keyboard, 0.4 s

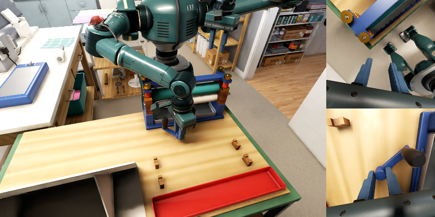R 55 483 417, 0 100 0, -39 0 92, 23. L 210 273 683, 0 100 0, -77 0 64, 36. Base. Camera 548, 0 66 75, 100 1 0

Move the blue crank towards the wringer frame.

R> d86 f5 w36 q16 x9
